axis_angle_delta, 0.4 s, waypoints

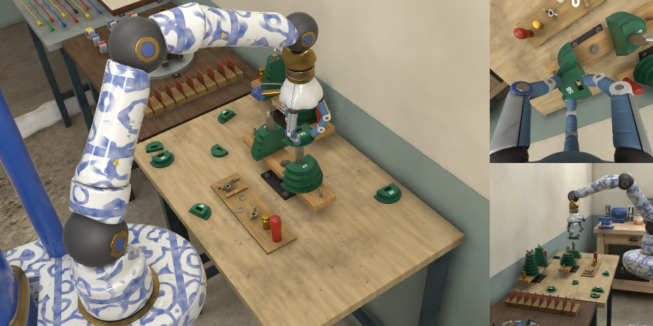R 504 234 206, -1 1 -100, 65 76 0, 36, tips 0 -25 146, 25 14 146, -21 13 146. Base. Camera 242 -750 1040, 10 74 -67, 97 -21 -10

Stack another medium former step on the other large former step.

position: 0.0 0.0 -4.4; gripper: 2.2; thumb: 0.0 1.7 -0.7; index: -2.4 -1.4 -1.3; middle: 2.3 -1.1 -1.2
base: 0.0 0.0 0.0
